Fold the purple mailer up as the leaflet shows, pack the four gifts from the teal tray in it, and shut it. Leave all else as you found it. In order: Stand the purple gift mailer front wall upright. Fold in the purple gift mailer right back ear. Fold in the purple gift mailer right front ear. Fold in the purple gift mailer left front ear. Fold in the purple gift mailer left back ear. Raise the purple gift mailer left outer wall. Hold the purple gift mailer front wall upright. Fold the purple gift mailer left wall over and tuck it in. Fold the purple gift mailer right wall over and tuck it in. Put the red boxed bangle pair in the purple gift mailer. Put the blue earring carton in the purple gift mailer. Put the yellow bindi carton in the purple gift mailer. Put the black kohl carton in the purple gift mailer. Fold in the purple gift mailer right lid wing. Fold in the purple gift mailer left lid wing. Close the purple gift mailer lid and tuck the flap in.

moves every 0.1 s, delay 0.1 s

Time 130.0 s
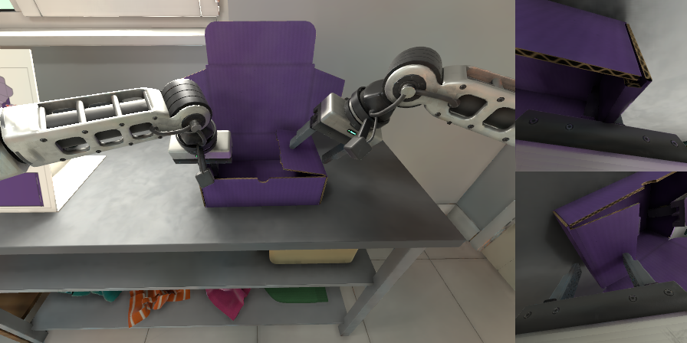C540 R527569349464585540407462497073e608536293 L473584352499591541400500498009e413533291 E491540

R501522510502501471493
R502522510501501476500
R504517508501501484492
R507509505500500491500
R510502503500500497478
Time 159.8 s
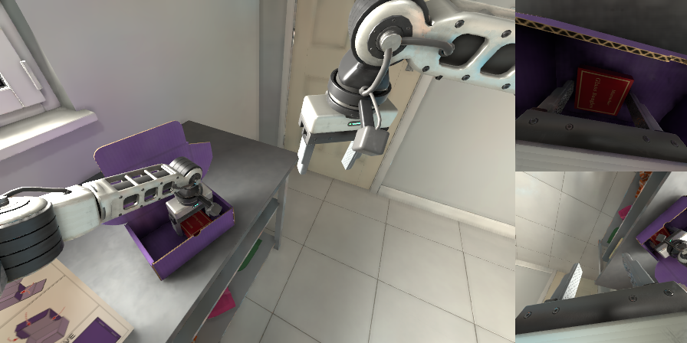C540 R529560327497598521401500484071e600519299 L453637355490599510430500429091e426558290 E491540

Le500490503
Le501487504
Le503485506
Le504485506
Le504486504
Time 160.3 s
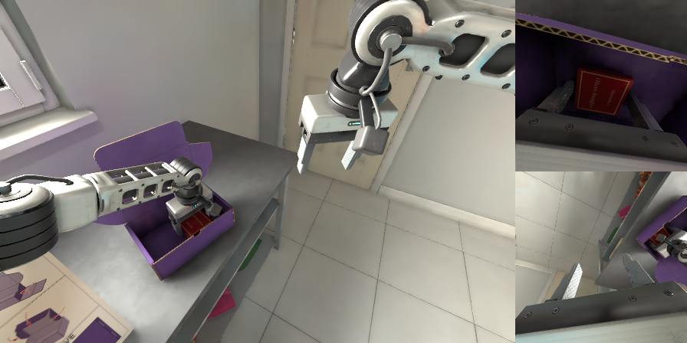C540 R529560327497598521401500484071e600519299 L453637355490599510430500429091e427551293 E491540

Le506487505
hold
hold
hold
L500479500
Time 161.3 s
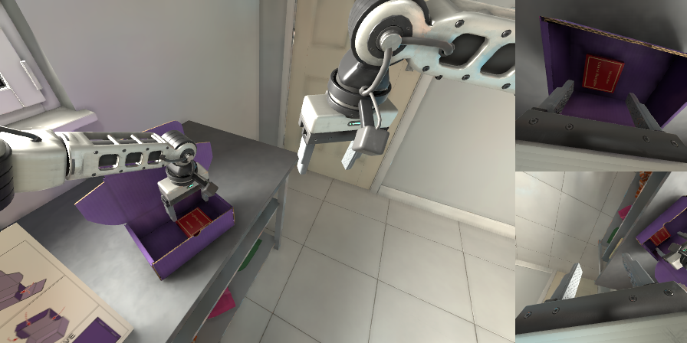C540 R529560327497598521401500484071e600519299 L453614354490599510430500429091e419530293 E491540

L475455480499495499500
L469452476499494498500
L464452474499494498500
L461454472499495499496
L459459470499495499500
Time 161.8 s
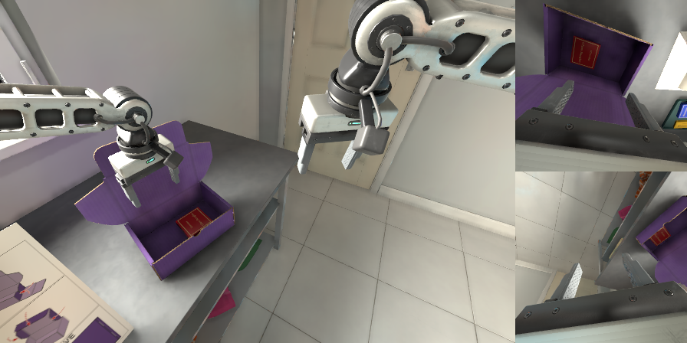C540 R529560327497598521401500484071e600519299 L437589342492599509437502422091e398515278 E491540

L456462470498494498495
L453467469498494498500e469489458
L450472468499494499497e471494456
L447480467499494499500e472502453
L445487467498494499497
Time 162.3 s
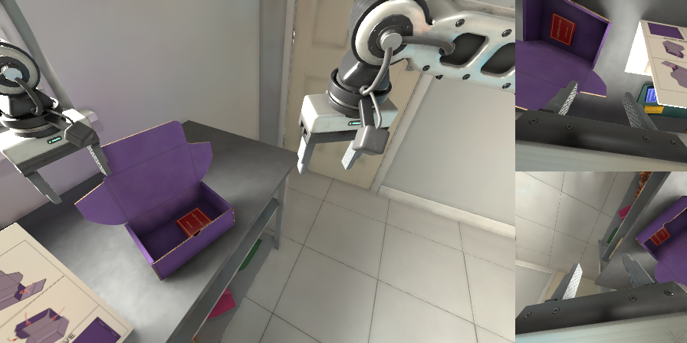C540 R529560327497598521401500484071e600519299 L412570325494600507446503416080e381511254 E491540

L443497467498495499500
L443506468498495499497
L444517470499494499500
L447526472499494499496
L451534474498494499500
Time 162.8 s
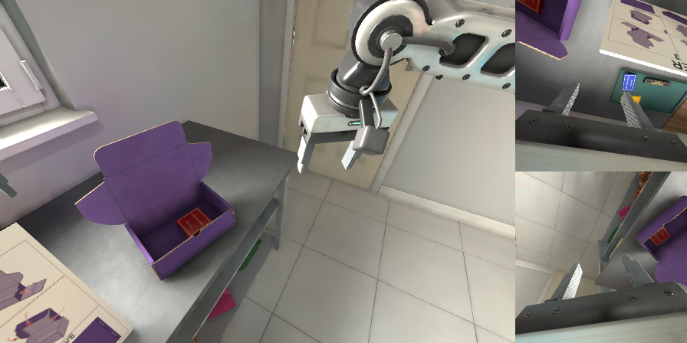C540 R529560327497598521401500484071e600519299 L381573307497600504455502411070e372522232 E491540

L455540476499494499500
L459546478499495499500
L463550480499495499500
L469554482499494500500
L475555482499494500500
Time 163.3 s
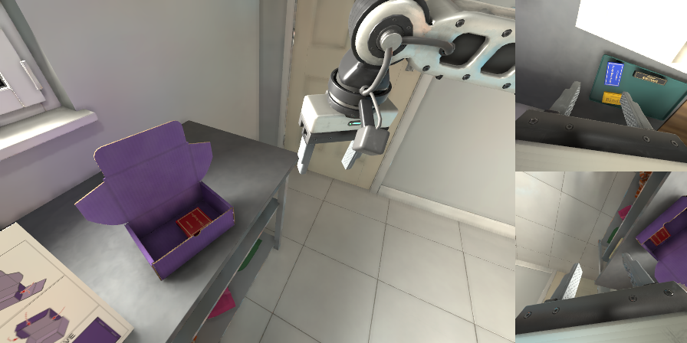C540 R529560327497598521401500484071e600519299 L358598295499600502464501407070e371530224 E491540

L485550482499495499500
L494541485499496499500
L499524491500498500500
hold
hold
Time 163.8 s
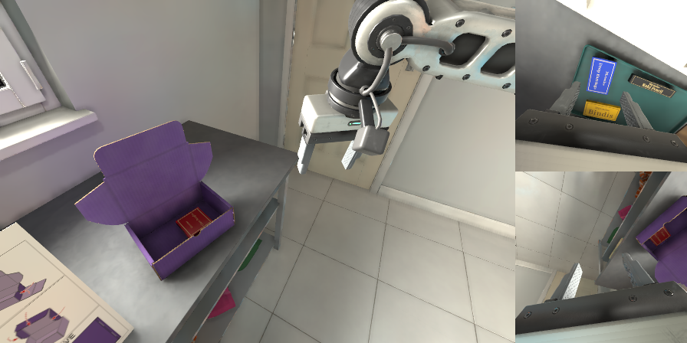C540 R529560327497598521401500484071e600519299 L353618287500600500471500404070e371532225 E491540

hold
hold
hold
L501520501
L501539502
L500537501
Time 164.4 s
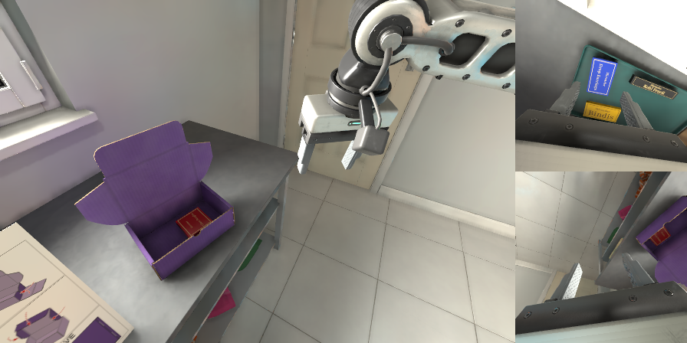C540 R529560327497598521401500484071e600519299 L353624288500600500471500404070e371533230 E491540

L500525501
L500518500
L500516500500499500496
L500510500
L500504500500500500496
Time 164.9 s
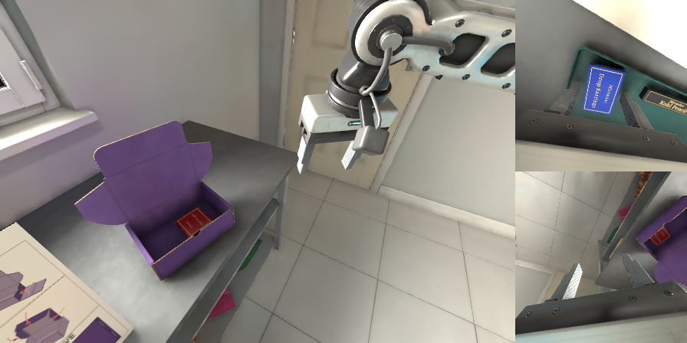C540 R529560327497598521401500484071e600519299 L353637288500600500472500404066e372536236 E491540

hold
L500500500500500500496
hold
L500499500500500500496
hold
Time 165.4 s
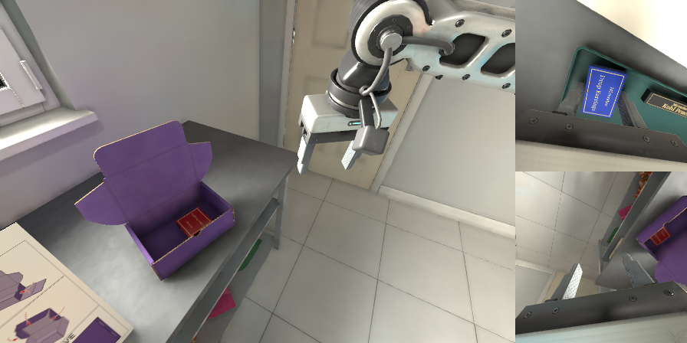C540 R529560327497598521401500484071e600519299 L353637288500600500472500404055e372536236 E491540

L500500500500500500496
hold
L500498500
L500489500500500500506
L500478500
L500466500
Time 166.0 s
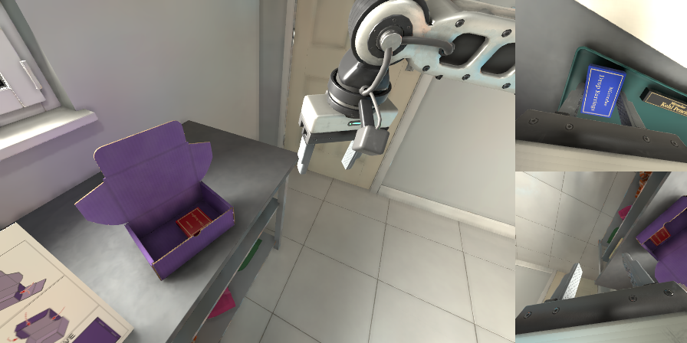C540 R529560327497598521401500484071e600519299 L353634288500600500472500404054e372535233 E491540

L500462500
L500475500
L500491500
hold
hold
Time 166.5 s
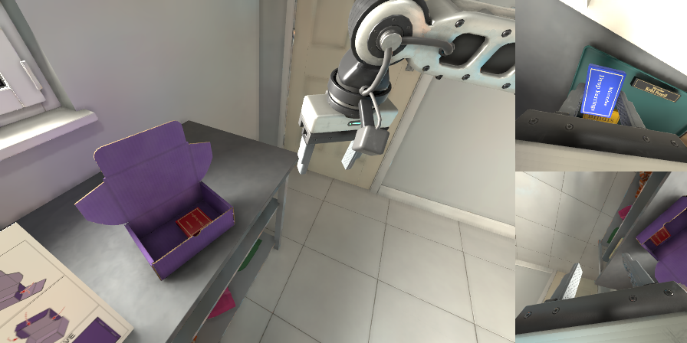C540 R529560327497598521401500484071e600519299 L353621288500600500472500404054e371533227 E491540

L495481502500502500500
L491460504500504500500
L496447506500504500500
L504441508500505500500
L513440509500505500500
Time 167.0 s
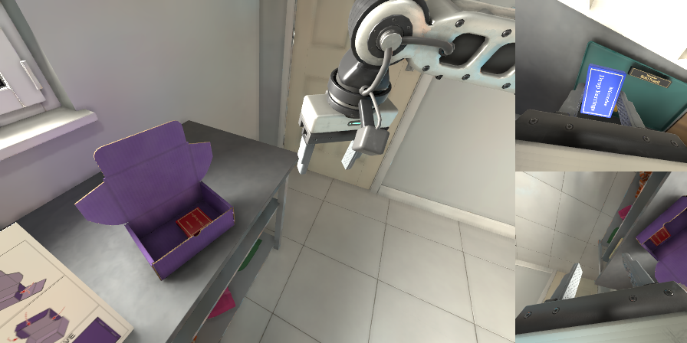C540 R529560327497598521401500484071e600519299 L351603290500600500467500406054e371531222 E491540

L520442510499505500500
L528445511499505500500
L534448514500505500500
L540454516500505500500
L545460518499505499500
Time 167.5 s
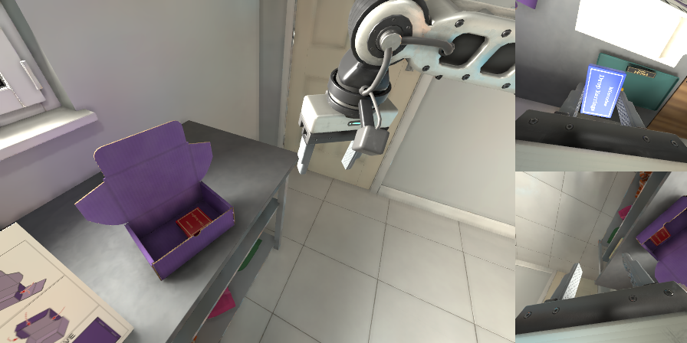C540 R529560327497598521401500484071e600519299 L365573296499600501458500409054e371527226 E491540

L550469521499505499500e504482526
L554479523500505500500
L556491525500506500500
L556503527500506499500
L553515528500505499500
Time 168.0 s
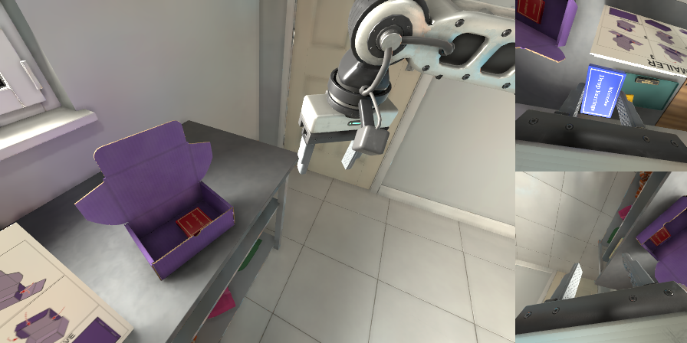C540 R529560327497598521401500484071e600519299 L394561309499600499448499414054e375518243 E491540

L550525528501505500500e514496537
L546533527501505500500e516500537
L541540526500505499500e518505537
L536546526500505499500e519509535
L532550525501505500500e519515532
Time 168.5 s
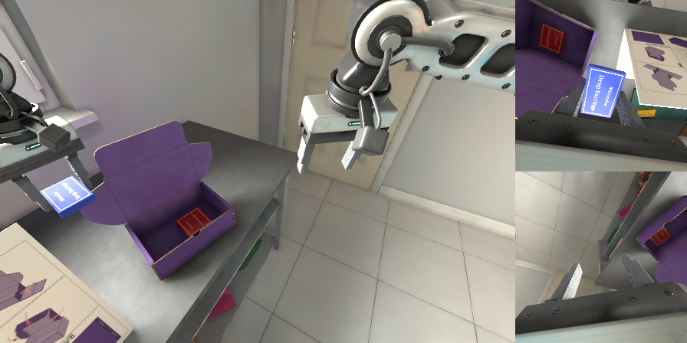C540 R529560327497598521401500484071e600519299 L420577324500600499440499420054e384519264 E491540

L528553523501505500500e520519530
L524555521501505500500
L520557520501505500500
L516558518501505500500
L511553514501505500500
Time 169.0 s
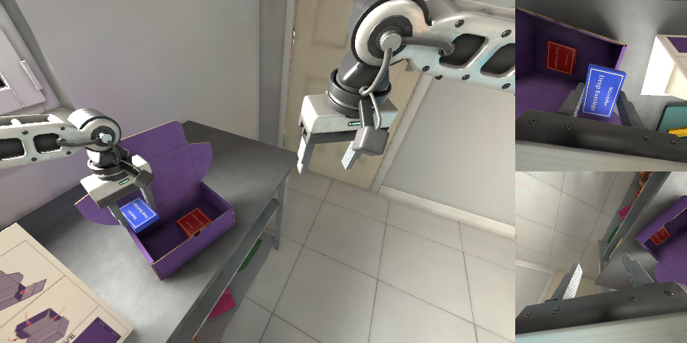C540 R529560327497598521401500484071e600519299 L434607335500600499433499426054e397533280 E491540

L506548510501504500500
L502548505
L499548502
L499537500
L499523500500501500512
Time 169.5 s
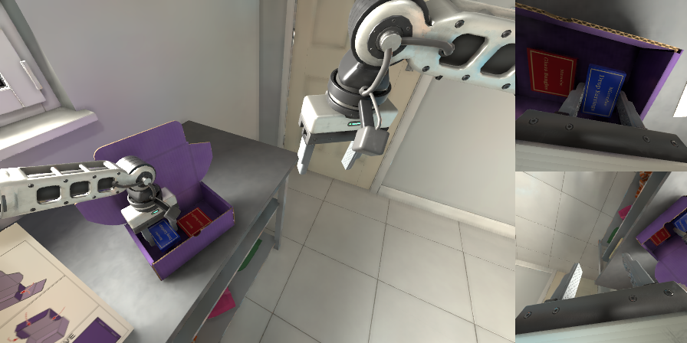C540 R529560327497598521401500484071e600519299 L437634339500600499430500429054e405547284 E491540

L499510500
hold
hold
hold
hold
L500479500
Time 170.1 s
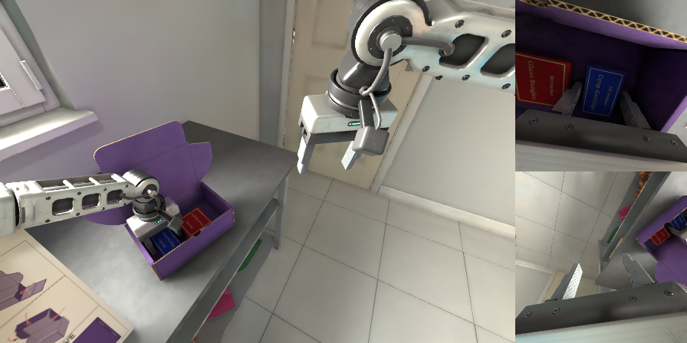C540 R529560327497598521401500484071e600519299 L437638339500600500429500429066e405548284 E491540

L500457500
L500449500
L499451499e490471497
L497452495500498501500
L493452489500496501500
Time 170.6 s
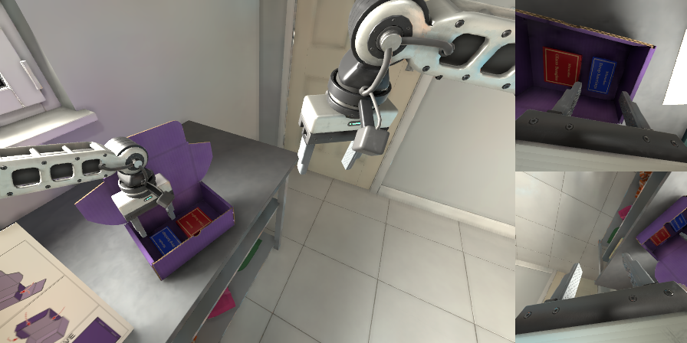C540 R529560327497598521401500484071e600519299 L436612338499600500430500428066e399533281 E491540

L488449484500495501500
L482445482500495501503
L475445482500495501500
L469448482500495502506
L461455483500495502500
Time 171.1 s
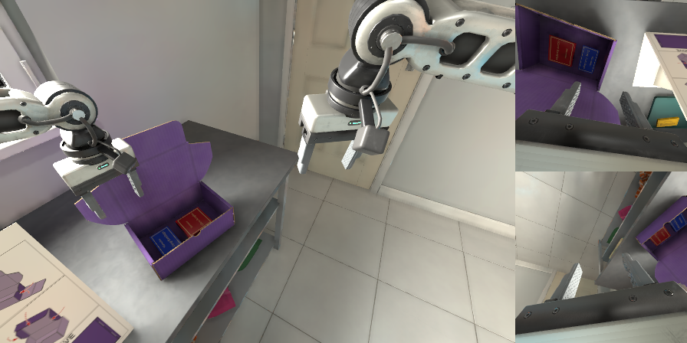C540 R529560327497598521401500484071e600519299 L425583328497600501437499422075e387520268 E491540

L453463484500495501507e481487468
L445475485500495501500
L440487485501495502506
L438500485501495502500
L439510485500495502507
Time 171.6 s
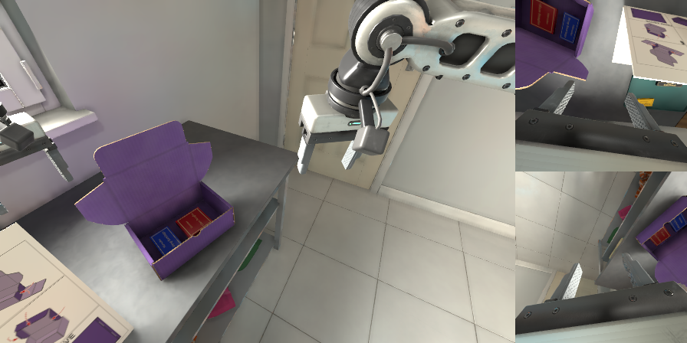C540 R529560327497598521401500484071e600519299 L395572320494600503445499416088e377519249 E491540

L441518484500494502500
L442523483501494502506
L444528482501495502500
L447530481501495502507
L449532479501495502500e496509483
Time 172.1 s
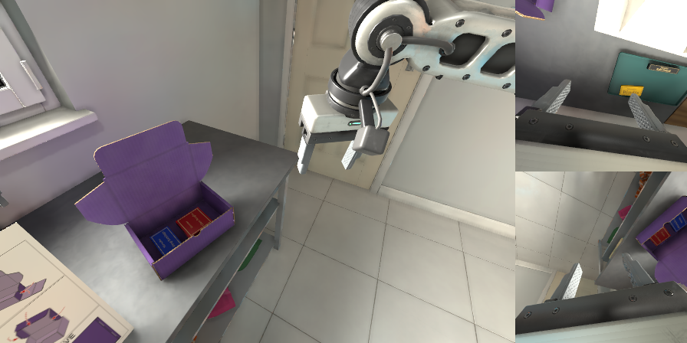C540 R529560327497598521401500484071e600519299 L364585310491600503454499411108e372527236 E491540

L451534478501495502500e497508486
L453536477501495501500e499506488
L454538476501495501500e498508491
L456538475501495502500
L459539474501495502500
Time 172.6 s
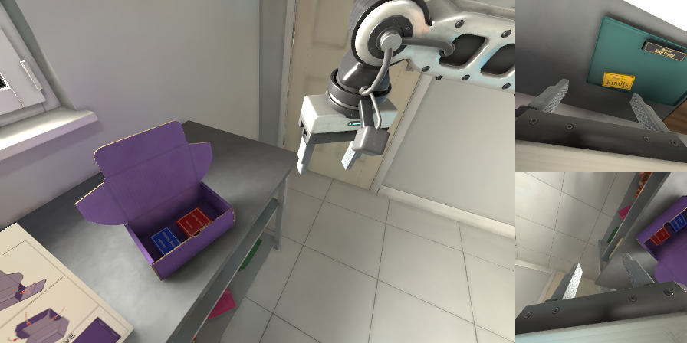C540 R529560327497598521401500484071e600519299 L338605297489599503463499407108e371531231 E491540

L466537477502495502500
L475532483501496502500
L487519491
hold
hold
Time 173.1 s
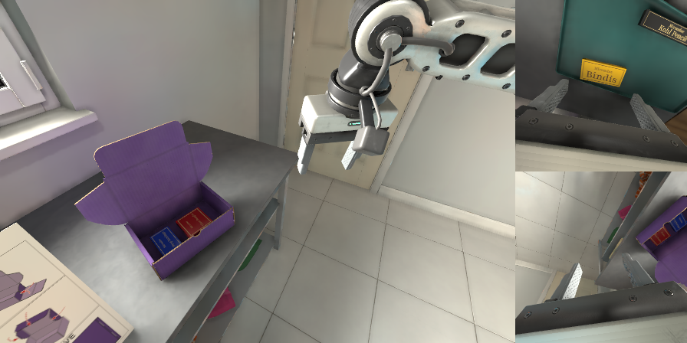C540 R529560327497598521401500484071e600519299 L327618289486599504468499405108e372535233 E491540

hold
L500520500
L500539500501499499500
L500538500
L500527500
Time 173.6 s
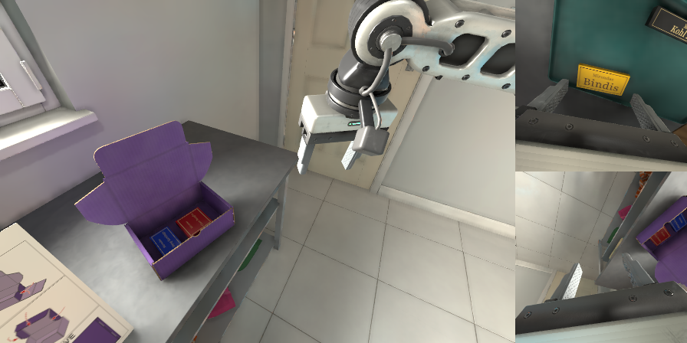C540 R529560327497598521401500484071e600519299 L327631289487599505469500405108e373540238 E491540

L501519500
L500514500500500501496
L500508500
L500503500500500500496
hold
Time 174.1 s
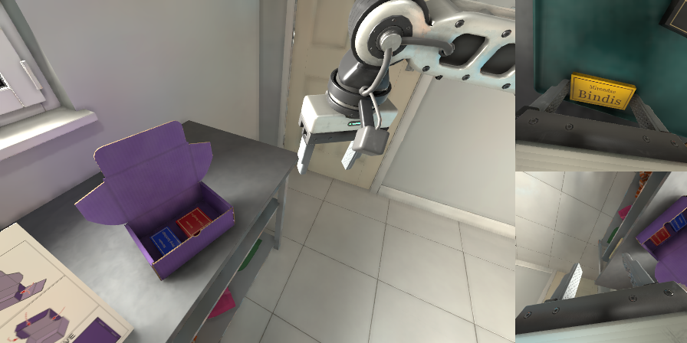C540 R529560327497598521401500484071e600519299 L327637289487599505469500405100e374543241 E491540

L500500501500500500496
L500499500
L500498500500500500496
L500489500
L500478500500500500506
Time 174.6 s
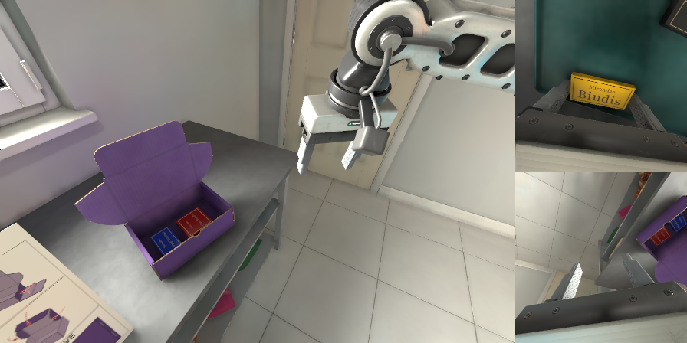C540 R529560327497598521401500484071e600519299 L327635289487599505469500405099e374542240 E491540

L500466499
L500462500
L500474500
hold
hold
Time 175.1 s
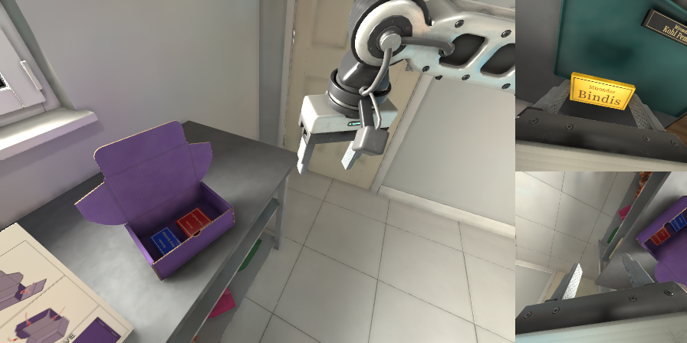C540 R529560327497598521401500484071e600519299 L327621289487599505469500405099e372536233 E491540

hold
hold
hold
L509481504500497499500
L519462508500493499500
L528451510500490500500
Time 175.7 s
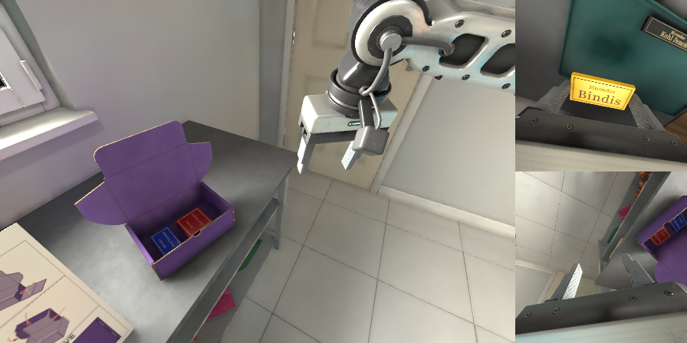C540 R529560327497598521401500484071e600519299 L331613291487599504473501404099e371534230 E491540

L534449511500488499500
L538449512500488499500
L542450512499488499500
Re499500500 L545452511499488499500e500489502
L548455511500489499500
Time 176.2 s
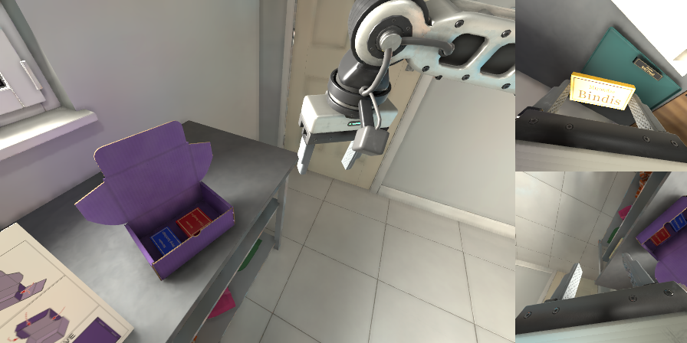C540 R529560327497598521401500484071e600519299 L352586297487599501496501400099e371529225 E491540

L551459511500489499500
L554463511499488499500
L556467512499488499500
L559472512500488499500
L562480512500488499500e507483528
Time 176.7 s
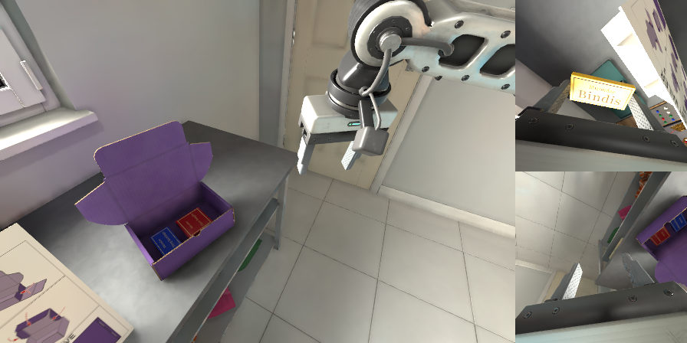C540 R529560327497598521401500484071e600519299 L382566303487599499518501402099e372523235 E491540

L563487513500488499500e510482533
L563498516499488499500e513484537
L562509519499489499500e517488542
L557521521500489499500e520494543
L552532523501488499500
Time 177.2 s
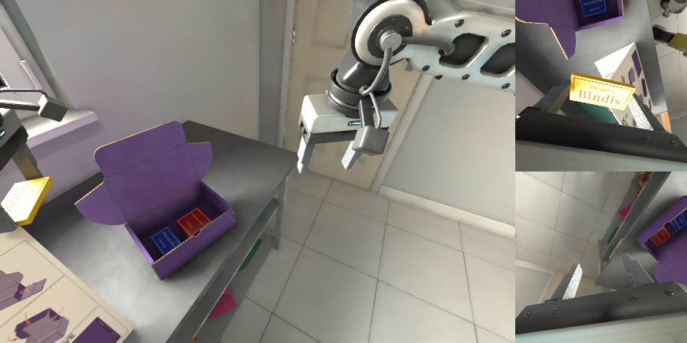C540 R529560327497598521401500484071e600519299 L415567312488599495538500408099e380515256 E491540

L544541525500488500500
L536548527500488500500
L529553529501488500500
L522556529501488500500
L515558529500488500500
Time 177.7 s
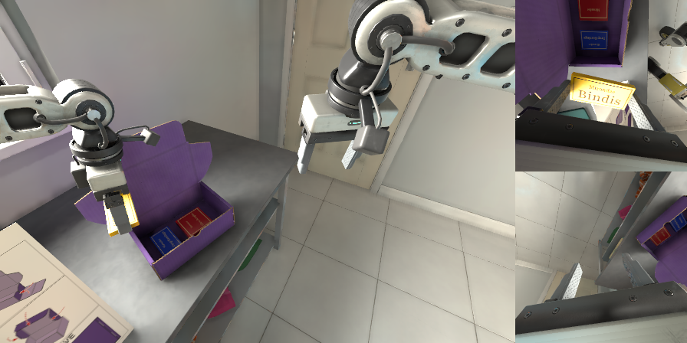C540 R529560327497598521401500484071e600519299 L434593327489599492558500419099e395524277 E491540

L510559528501488500500e527529525
L505554522501490500500e523525517
L501549515501492501500e519526512
L498549508501495501500
L498549503
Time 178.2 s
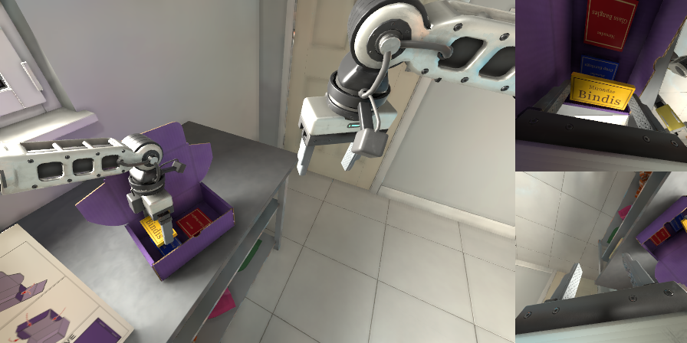C540 R529560327497598521401500484071e600519299 L438622337490599490571500430099e407539287 E491540

L498537501
L499524500501500500510
L499511500500500500509
hold
hold
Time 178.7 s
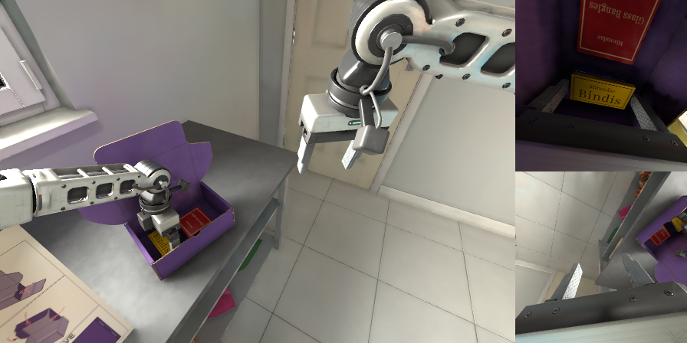C540 R529560327497598521401500484071e600519299 L438633337490599490571500430108e410546287 E491540

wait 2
L500482500
L500465500
L500457500
L499458498
L498459490500499499500
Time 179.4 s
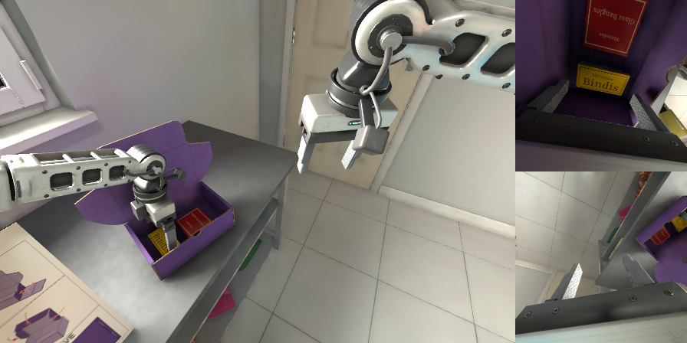C540 R529560327497598521401500484071e600519299 L437619337490599490571500430108e405537286 E491540

L495458480500498499500
L490454473499497499500
L486450468499497499500e472472474
L482449466499497499500e472471469
L478449467499496499490
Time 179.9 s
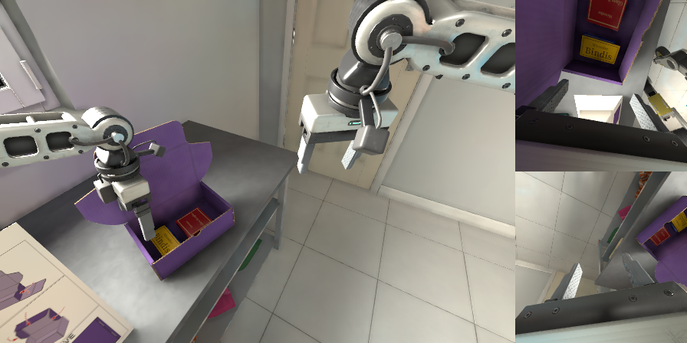C540 R529560327497598521401500484071e600519299 L432593323492599490574499433108e390522273 E491540

L472451468498496498500
L467453470498497498491
L462457472498497499500
L456462474498496499491
L450469476498496499500
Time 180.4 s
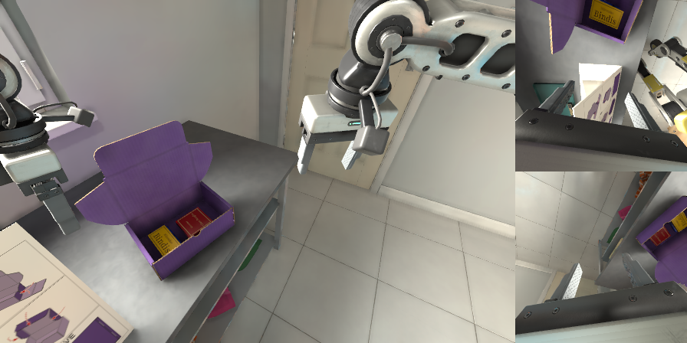C540 R529560327497598521401500484071e600519299 L415568307496599488578496438079e378517251 E491540

L444476479499497499491
L440488483499497499500
L438498485499496499491
L439511487498496499500
L441521488498497500491e496510482
